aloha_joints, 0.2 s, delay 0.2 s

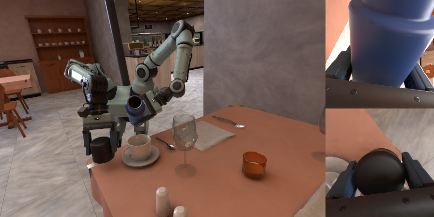R joints -20 74 42 45 -76 66 -138, 527 164 825, 35 9 -93, 25 -97 0, 75. L joints 70 27 44 119 46 50 94, 323 207 872, 35 -84 -41, -40 -53 75, 77. Torso joints 279. Camera 1003 494 1156, -92 -21 -34, -19 98 -7
[1.216, 0.465, 0.760, 2.070, 0.809, 0.878, 1.645, 0.81, -0.347, 1.292, 0.731, 0.780, -1.327, 1.152, -2.415, 0.79, 0.279]

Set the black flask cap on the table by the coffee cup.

[1.199, 0.467, 0.750, 2.063, 0.804, 0.878, 1.682, 0.71, -0.337, 1.353, 0.698, 0.769, -1.339, 1.094, -2.408, 0.69, 0.279]
